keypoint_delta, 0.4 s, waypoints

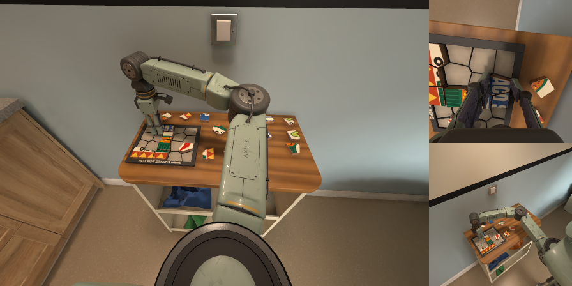R -237 457 501, 0 100 -1, -4 1 100, 41. Base. Camera 1341, 0 75 66, 100 0 0

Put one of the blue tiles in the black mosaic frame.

R500500500501501485500501515
